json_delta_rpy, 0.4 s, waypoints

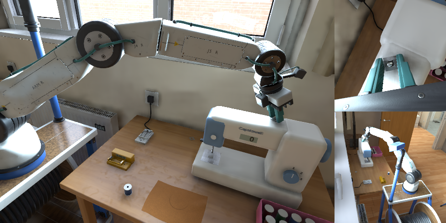R 1049 350 295, 39 29 -87, 60 -80 0, 23. Camera 916 -306 611, -32 81 -49, 92 39 4

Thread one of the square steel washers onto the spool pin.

{"arm": {"position": {"x": 0.0, "y": 0.0, "z": -1.2}, "rotation": {"roll": -0.1, "pitch": 0.1, "yaw": 0.0}, "grip": 0.33}}
